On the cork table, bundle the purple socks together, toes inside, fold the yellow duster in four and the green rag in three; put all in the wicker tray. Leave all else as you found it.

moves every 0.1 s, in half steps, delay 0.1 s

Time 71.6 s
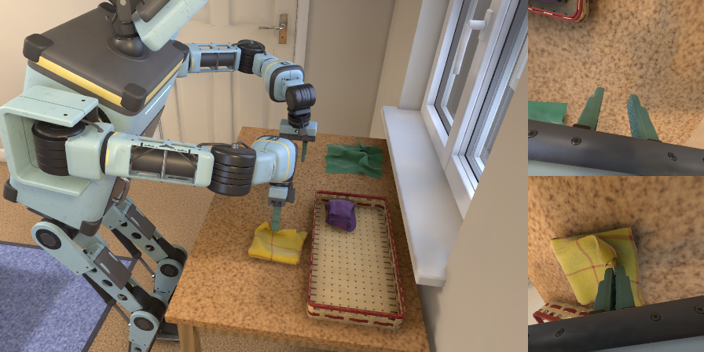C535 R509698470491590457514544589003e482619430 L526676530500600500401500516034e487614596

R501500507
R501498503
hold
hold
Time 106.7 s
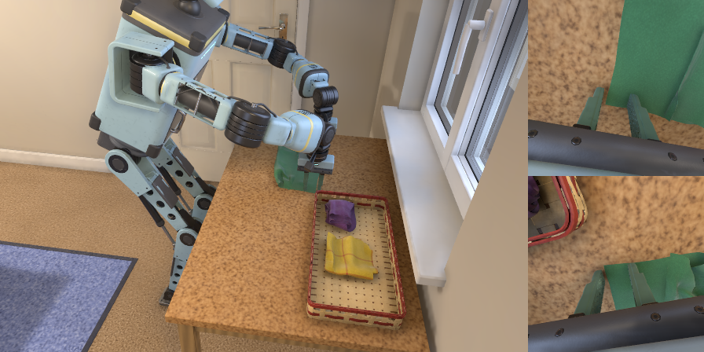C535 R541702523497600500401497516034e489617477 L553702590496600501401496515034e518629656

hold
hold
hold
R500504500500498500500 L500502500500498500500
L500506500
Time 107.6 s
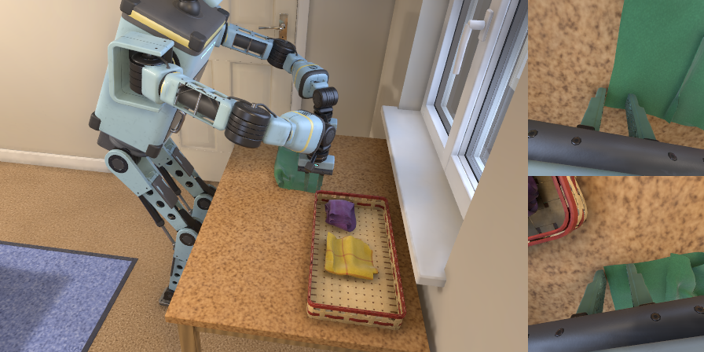C535 R541702524497600501401496516025e490617477 L553703590497600500401497515025e518630655

hold
R501506498500500500491 L502506501500500500491
hold
R501506498500500500495 L502506501500500500495
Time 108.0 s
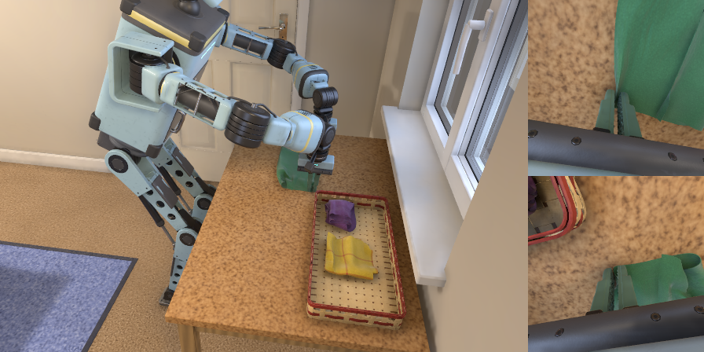C535 R541702524496600501401496515007e490617477 L553703590496600500401496515007e518630655

hold
R501506498500502500500 L500508500
hold
hold
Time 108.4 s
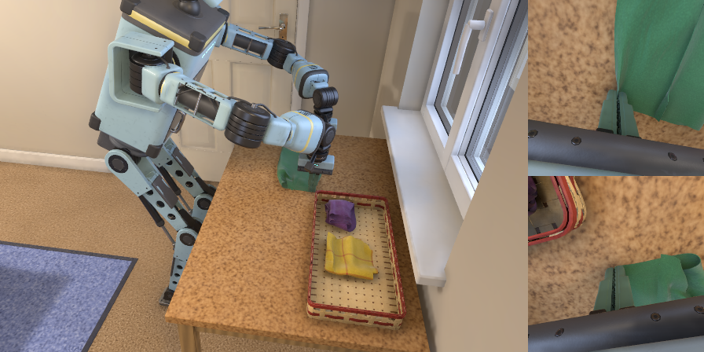C535 R541702524496600501401496516002e490617477 L553703590496600500401496515002e518630655

R478476501499500493500 L476472505499502493500
R456446505496500483500 L451440507498502484500
R444438509495500472500 L439434511497500472500
R438454508493500465500 L432450512494500463500
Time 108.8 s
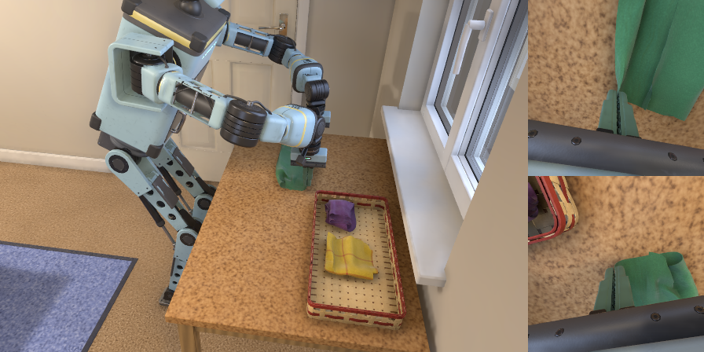C535 R535694524506600499401506516002e487613472 L546694591506600499401506516002e518627662

R435482509493500460500 L429480513494500458500
R433508510493500456500 L425508512495500456500
R432528512494500463500 L425530512494500463500e482534516
R438536513498500473500 L431542510494500473500e482540507
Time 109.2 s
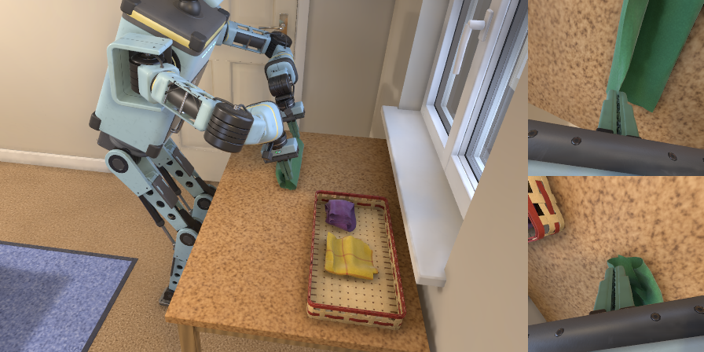C535 R521692526537593493408537515002e479612463 L530692594536593495408537515002e514628673

R450536509500500485500 L442542508497500486500e485538500
R463530506499500493510 L456534505499500493510
R477518503 L472522503500500496500
R488504503499500497500 L486508503
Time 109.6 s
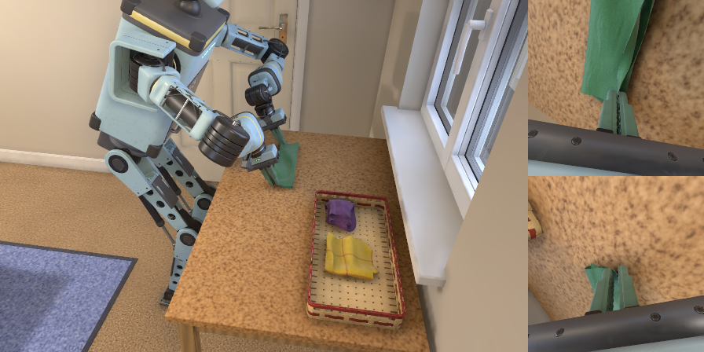C535 R511699528546588492413547514012e476620462 L519700596546588493413547514009e511636674

L495500502
hold
hold
hold
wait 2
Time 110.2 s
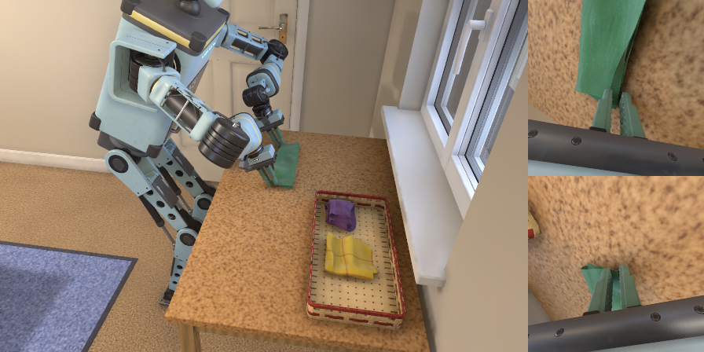C535 R510699528547588492413548514012e476622462 L517700596547588493413547514012e510637674

hold
hold
R500498500
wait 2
R496500500500500500504 L496498500500500500504
R472490503 L471490503
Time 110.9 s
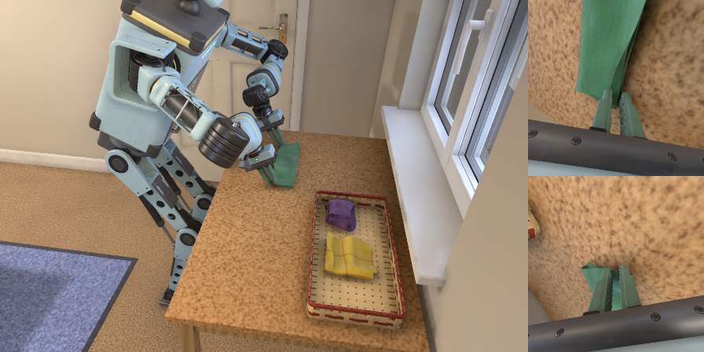C535 R510699528547588492413548514012e476621462 L517700596547588493413547514013e510637674

R452478506500496504500e496490494 L451478507498498504500
R471460503498484521500 L472458505498486521500
R505446498493470536500 L506444501495470537500
R525452498489456541500 L525450498490456539500e510470507
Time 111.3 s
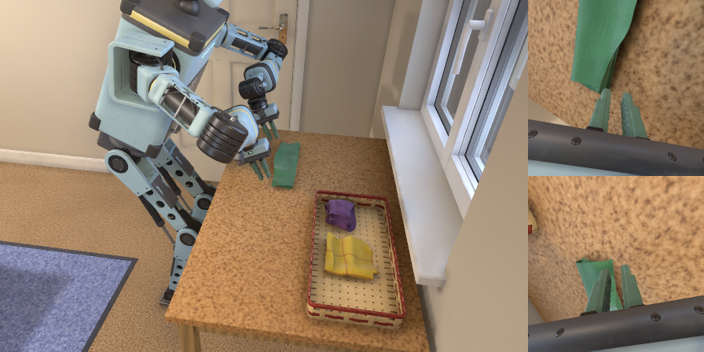C535 R503692529538592494408538506016e476617461 L511693597538592495408538506016e510636674

R528468497488444538503 L529466497489444537503
R528478497491436531500 L529476497489436530500
R526484496494432524505 L525484498492432525506
R523490497494426519500 L525490498493428521500
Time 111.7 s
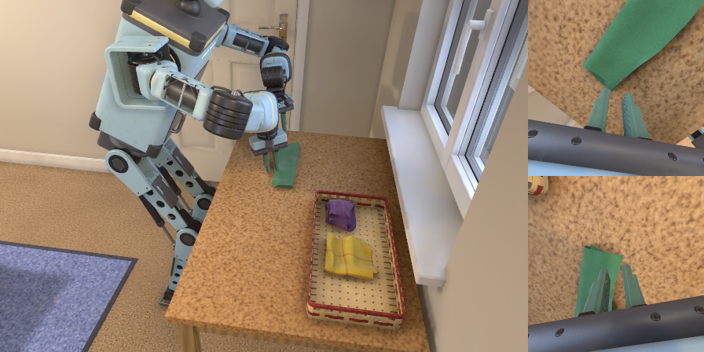C535 R509686528514599498408512463023e479603462 L517686596514599498408513462023e512633675

R523492497495422517506 L525494498495422517506
R523494497496418514500 L523496497496418514500e500508489
R521496496498416510506 L520496498498420510506
R519496497499416506500 L520496498499418506500
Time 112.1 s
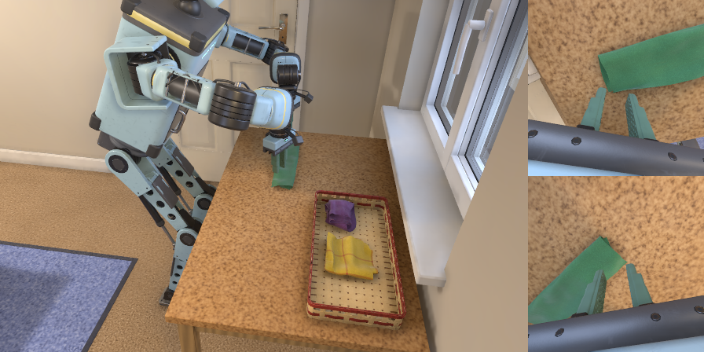C535 R514684528502600500445501417035e481599464 L523684596502600500445501416035e511635673

R516498498501422503500e506492507 L518500499498422504500
R510500498500450500500 L511500500499452502500
L503500499500484500500
hold
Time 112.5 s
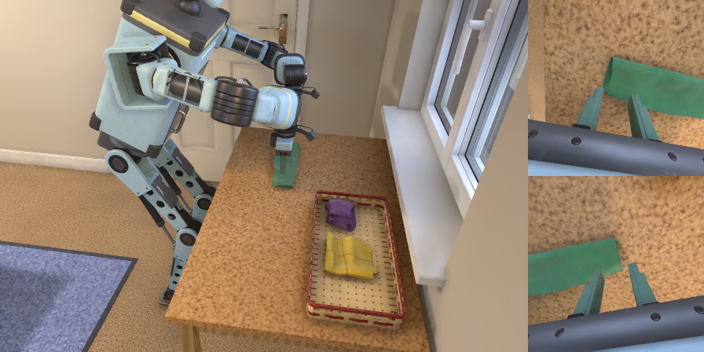C535 R517683527500600501487501401036e482597466 L526684595499600500487500401035e511638671

L500500500
hold
hold
R501534503 L503534508
R502568505 L506568516498502499500
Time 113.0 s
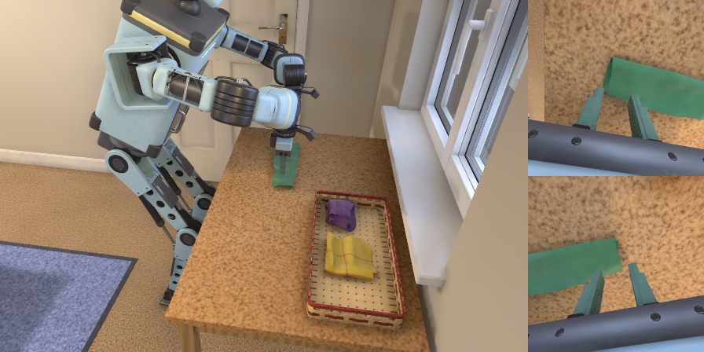C535 R517684527500600500487500401036e482598466 L526684595500600500487500401035e511638671

R502572505502500501500 L505574513
R503554503503500499500 L504556506497500501500
R500542500503500497500 L499542502497500501500
R500530500504500500500 L499532502496500498500
